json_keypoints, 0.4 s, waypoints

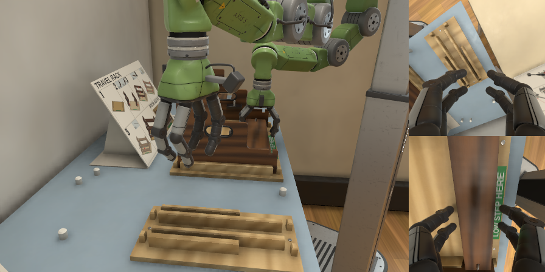R 241 183 67, 1 1 -100, -86 -50 -1, 82, tips 18 -49 147, 18 49 146, -18 49 146, -18 -49 147. L 76 742 244, 0 0 -100, 1 100 0, 36, tips 18 26 146, 18 -26 147, -18 -26 147, -18 26 147. Base. Camera -222 1093 458, 56 -73 -38, -79 -61 0
{"right": {"points": [240.0, 181.6, 186.5, 285.1, 209.1, 67.3, 196.8, 157.7, 65.8], "thumb": [18.4, -49.3, 146.6], "index": [18.4, 48.9, 146.4], "middle": [-18.4, 48.9, 146.5], "ring": [-18.4, -49.1, 146.5]}, "left": {"points": [75.8, 742.3, 364.3, 75.8, 769.7, 244.2, 75.2, 714.0, 244.4], "thumb": [18.2, 25.7, 146.3], "index": [18.4, -26.0, 146.6], "middle": [-18.4, -25.5, 146.6], "ring": [-18.4, 25.8, 146.6]}, "base": [0.0, 0.0, 0.000]}

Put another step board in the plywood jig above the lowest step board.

{"right": {"points": [267.3, 19.6, 229.8, 326.0, 60.8, 120.7, 238.5, 10.0, 102.9], "thumb": [18.4, -49.4, 146.5], "index": [18.4, 49.1, 146.4], "middle": [-18.4, 49.2, 146.5], "ring": [-18.4, -49.3, 146.5]}, "left": {"points": [75.4, 741.4, 364.8, 75.3, 768.6, 244.8, 74.8, 713.6, 244.9], "thumb": [18.2, 25.1, 146.4], "index": [18.4, -25.5, 146.4], "middle": [-18.4, -25.2, 146.2], "ring": [-18.4, 25.7, 146.6]}, "base": [-0.1, 0.0, 0.000]}
